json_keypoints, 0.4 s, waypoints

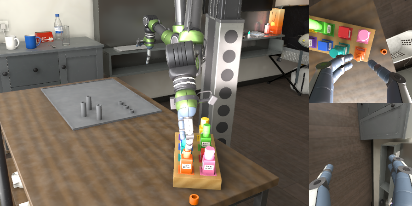R 225 -538 80, 26 -58 -77, 31 -71 63, 126, tips 0 -75 146, 12 74 147, -12 74 147. L 224 801 139, -11 -5 -99, 9 99 -6, 35, tips 0 26 145, 12 -25 146, -12 -26 146. Base. Camera 430 1627 574, -12 -92 -36, -99 12 2
{"right": {"points": [193.4, -469.0, 172.7, 201.6, -486.8, 33.6, 247.4, -590.0, 126.3], "thumb": [0.0, -74.8, 145.6], "index": [11.5, 73.6, 146.7], "middle": [-11.5, 73.6, 146.7]}, "left": {"points": [237.1, 806.7, 258.0, 226.5, 828.4, 137.2, 221.7, 773.7, 140.4], "thumb": [0.0, 26.2, 145.5], "index": [11.5, -25.4, 146.3], "middle": [-11.5, -26.4, 146.4]}, "base": [0.0, 0.0, 0.000]}

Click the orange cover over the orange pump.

{"right": {"points": [193.4, -469.0, 172.5, 201.6, -486.7, 33.4, 247.4, -590.0, 126.0]}, "left": {"points": [213.3, 879.2, 243.1, 214.6, 905.4, 123.1, 219.3, 853.1, 123.2], "thumb": [0.0, 24.7, 145.5], "index": [11.5, -24.9, 146.1], "middle": [-11.5, -25.9, 146.4]}, "base": [-0.1, 0.0, 0.000]}
